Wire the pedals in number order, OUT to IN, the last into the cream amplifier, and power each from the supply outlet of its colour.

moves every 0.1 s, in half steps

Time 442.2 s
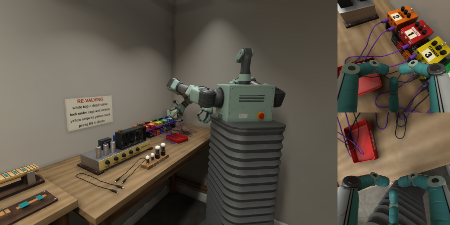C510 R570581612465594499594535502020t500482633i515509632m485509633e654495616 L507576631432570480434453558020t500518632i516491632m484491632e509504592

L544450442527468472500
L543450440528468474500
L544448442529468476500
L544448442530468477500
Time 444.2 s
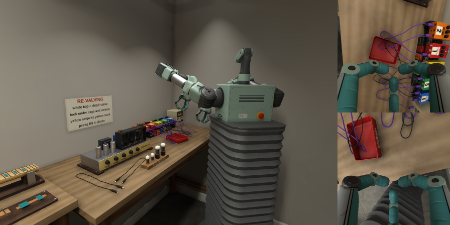C510 R566581610466594497594534507020t500482633i515509632m485509633e650495617 L523555603466594497406466493020t500518632i516491632m484491632e490481563

B499516533
B498520541
B497524548
B497527555
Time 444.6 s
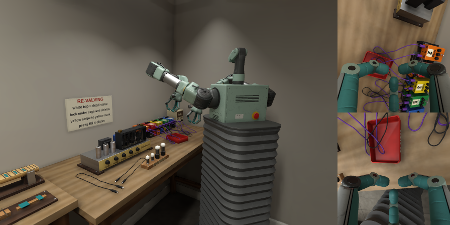C510 R544581601467594493592534519020t500482633i515509632m485509633e630495618 L503555589467594493408466481020t500518632i516491632m484491632e477481546

B497530562
B496533568
B495535572
B495537576
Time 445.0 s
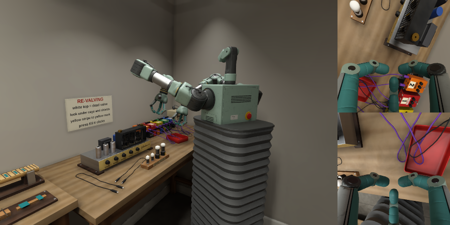C510 R514581581469594486586534537020t500482633i515509632m485509633e596495616 L476556561469594486414466463020t500518632i516491632m484491632e460481515

B495539580
B495540582
B494541584
B494541585
